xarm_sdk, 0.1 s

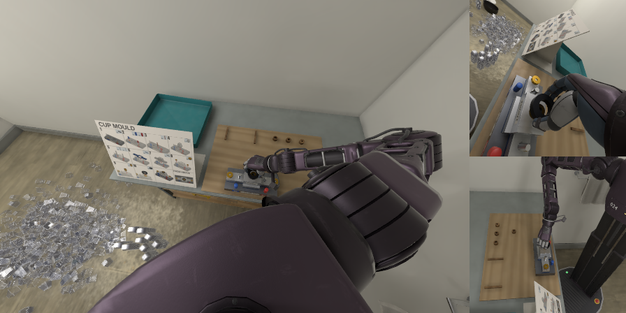R 292 -218 150, 0 0 -100, 83 55 0, 44, tips 13 8 104, 18 65 105, 3 65 105, -11 60 102, -23 60 91. Base. Head -28 62. Camera 107 -34 768, 42 -22 -88, -47 -88 0
arm.set_servo_cartesian([291.8, -218.0, 150.0, 179.9, 0.1, 123.5])
arm.set_gripper_position(467)
arm.move_thumb(13.1, 8.2, 104.4)
arm.move_index(17.6, 65.0, 105.2)
arm.move_middle(3.4, 65.2, 105.3)
arm.move_ring(-10.6, 59.8, 102.3)
arm.move_little(-22.8, 60.4, 91.5)
base.move(0.0, 0.0, 0.0)
head.move(-27.9, 62.0)

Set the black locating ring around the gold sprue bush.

arm.set_servo_cartesian([291.5, -217.8, 148.8, 179.4, 0.9, 123.4])
arm.set_gripper_position(309)
arm.move_thumb(13.1, 21.3, 103.3)
arm.move_index(17.0, 57.3, 104.2)
arm.move_middle(3.9, 60.1, 104.3)
arm.move_ring(-10.4, 58.2, 102.0)
arm.move_little(-22.8, 60.2, 91.5)
